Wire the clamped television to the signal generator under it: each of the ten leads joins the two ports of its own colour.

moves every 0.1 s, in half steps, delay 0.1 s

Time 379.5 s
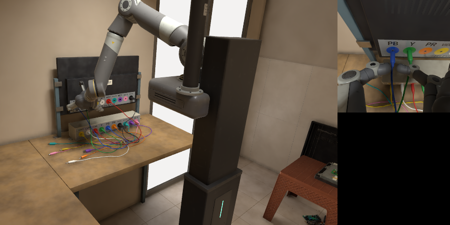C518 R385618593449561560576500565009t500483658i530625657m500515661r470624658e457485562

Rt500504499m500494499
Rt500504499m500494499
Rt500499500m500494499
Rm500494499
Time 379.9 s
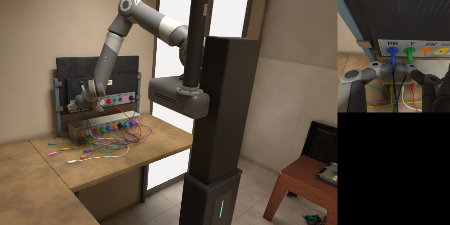C518 R385618593449561560576500565001t500486658i530625657m500511661r470624658e457485562

R494500506t500503498i500499501m500493496
R488500511t500513493i500495504m500481487r500497502
R485498516t500515491i500493506m500479485r500494505
R481498521t500511494i500493506m500483489r500494505
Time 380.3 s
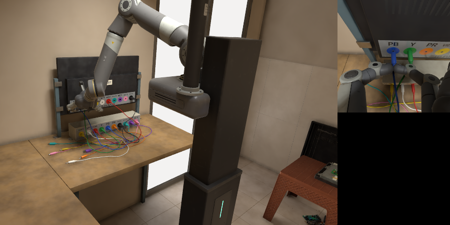C518 R384618593449562560576500565000t500487657i530622659m500508659r470621660e457485563

R480500527t500508497i500492506m500487493r500497502
R479500532t500505499m500491496r500501499
Rt500503500i500497502m500495498
R485498526t500502500m500496499r500506495
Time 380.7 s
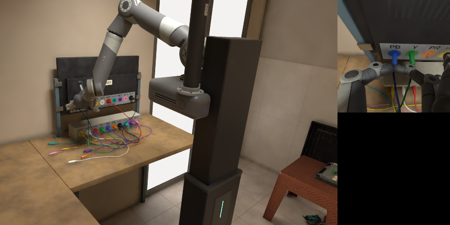C518 R382618594449562560576500565000t500488656i530613666m500508658r470613667e457486562

R487500527i500502498r500507495
R485498526
Rt500502501i500503498r500506495
R488498526i500503498m500496500
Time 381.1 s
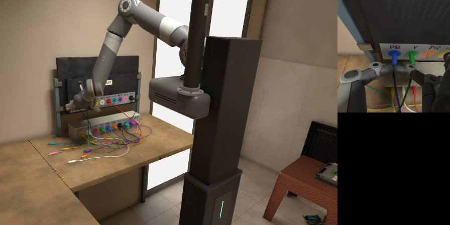C518 R382619594449562560576500565000t500488655i530615665m500509657r470618663e457486562

R496498517t500499502i500504497m500500501r500503497
R505498508t500493502i500506496m500507502r500504496
R504500505t500490502i500507494m500511502r500505496
R502498504t500490502m500512502
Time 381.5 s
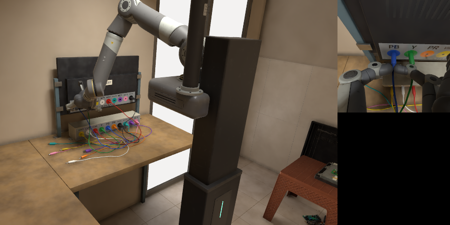C518 R383618595449561560576500565002t500484657i530620661m500510658r470622659e457485562

R507488500t500494501m500513503
R512480496m500513503
R519476486m500510502
R522474474499496497500m500501500
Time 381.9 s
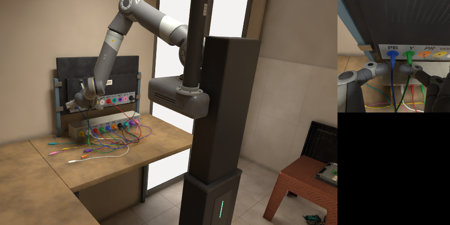C518 R385615593449561560576500565023t500477658i530624657m500523660r470625657e458483562

R523470458501484496500m500497500
R523466443500474493500
R518454433500470493500
R510442426502470494500
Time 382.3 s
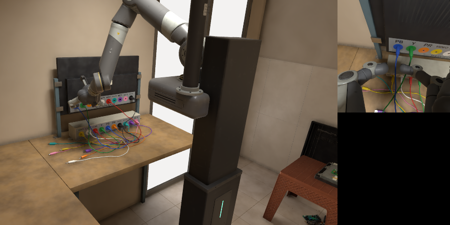C518 R389608583444563553567497575022t500477658i530624657m500522660r470625657e462474560

R507436423502468494500
R504434424502468494500
R506442425502466494500
R510452426501464496500
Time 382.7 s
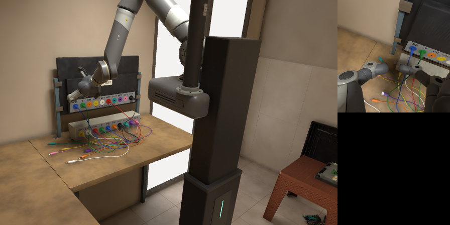C518 R391594565435565539546493588021t500477658i530624657m500521660r470625657e469459553

R514470431502464497500
R517488437502464497500
R520510444502464497500
R524530452501464496500
